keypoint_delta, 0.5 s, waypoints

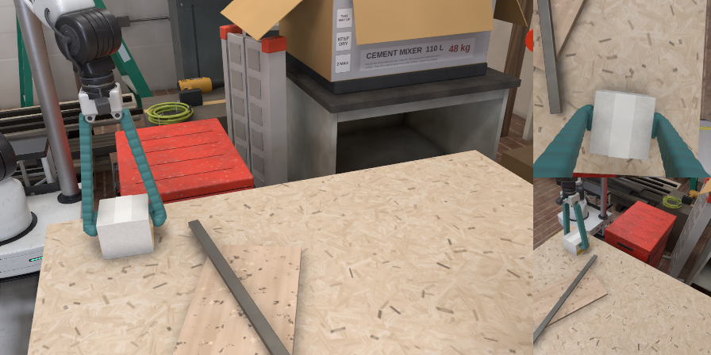R -338 603 961, 0 100 0, -98 0 -22, 117. Camera 1384, -2 47 88, 100 3 0

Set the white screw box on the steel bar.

R504462496491500498509500502
